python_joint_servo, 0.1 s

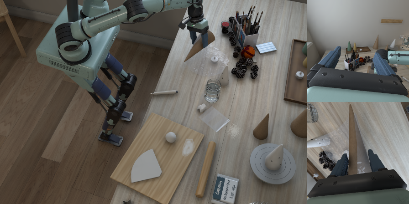R joints -32 64 11 55 -54 72 -8, 474 110 91, 26 -21 -94, -86 40 -32, 58. L joints 20 -25 -9 136 109 44 28, 341 302 386, 97 -21 -8, -22 -96 -16, 94. Torso joints 280. Camera 676 -1213 1435, -19 55 -81, 95 30 -2
right.servo_j([-0.564, 1.115, 0.197, 0.957, -0.936, 1.256, -0.135])
right.gripper.move(0.058)
left.servo_j([0.344, -0.432, -0.165, 2.376, 1.902, 0.765, 0.489])
left.gripper.move(0.094)
torso.move(0.280)

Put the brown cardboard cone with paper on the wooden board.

right.servo_j([-0.612, 0.956, 0.186, 1.081, -0.956, 1.286, -0.126])
right.gripper.move(0.055)
